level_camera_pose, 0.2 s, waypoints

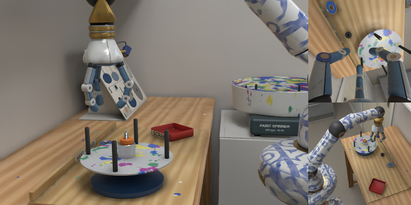R -118 176 867, 0 100 -1, 46 -1 -89, 54, tips 0 -35 147, 30 17 146, -31 18 147. Camera 351, 0 20 98, 100 2 0
R470544467500600499546499411054t500500500i500500500m500500500

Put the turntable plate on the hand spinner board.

R477543456501600499546499411054i499500500
